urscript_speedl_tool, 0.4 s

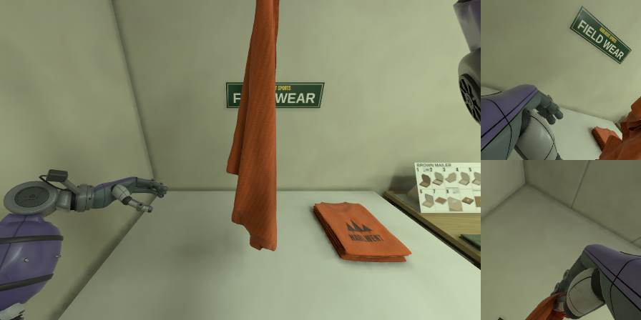R 63 -257 414, -15 47 87, -8 -88 46, 0, tips 14 39 125, 21 49 125, 5 48 126, -12 47 122. L -241 275 378, 90 43 1, 0 0 -100, 73, tips 15 -3 124, 21 -91 125, 4 -91 125, -13 -91 121. Base. Head 0 23. Camera 1466, 0 39 92, 100 0 0

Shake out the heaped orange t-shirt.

speedl(in_tool([0.000, 0.000, 0.000, 0.00, 0.00, 0.00]), a=5) # right
rq_move(255) # right
set_thumb([0.000, 0.000, 0.000]) # right
set_index([0.000, 0.000, 0.000]) # right
set_middle([0.000, 0.000, 0.000]) # right
set_ring([0.000, 0.000, 0.000]) # right
speedl(in_tool([0.000, 0.000, 0.000, 0.00, 0.00, 0.00]), a=5) # left
rq_move(60) # left
set_thumb([0.000, 0.000, 0.000]) # left
set_index([0.000, 0.000, 0.000]) # left
set_middle([0.000, 0.000, 0.000]) # left
set_ring([0.000, 0.000, 0.000]) # left
set_base([0.000, 0.000, 0.000])
set_head([0.00, 0.00])
